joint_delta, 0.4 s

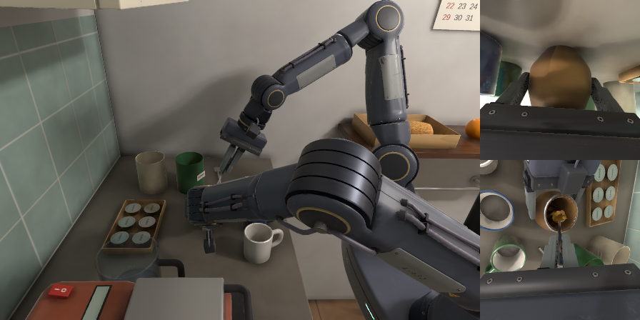R joints 26 10 29 113 -36 36 112, 479 -248 166, 44 6 -89, 90 -1 44, 7. L joints -19 66 12 74 32 33 -93, 521 -215 50, 0 -76 -65, 100 0 0, 90. Torso joints 558. Camera 479 435 563, -5 -88 -48, -100 3 3

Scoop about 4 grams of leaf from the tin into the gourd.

R508491507531449451376493 L500500500500500500500492
